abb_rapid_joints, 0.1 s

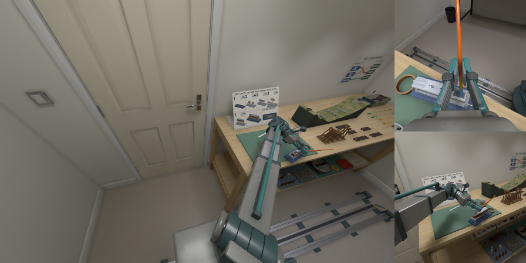R joints 46 86 116 114 -66 -101 -81, 346 -601 122, -80 -47 -38, -50 86 -1, 6. Torso joints 603. Base. Camera 34 150 756, 69 -18 -70, -25 -97 0
MoveAbsJ [46.1,86.3,116.0,113.6,-66.3,-101.1,-80.9], vmax, fine, tool0;
g_MoveTo 6.2;
Set_torso [602.6];
Set_base [0.0,0.0,0.0];

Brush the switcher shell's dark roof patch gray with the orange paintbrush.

MoveAbsJ [46.7,86.0,124.1,121.7,-67.4,-100.7,-81.3], vmax, fine, tool0;
g_MoveTo 0.0;
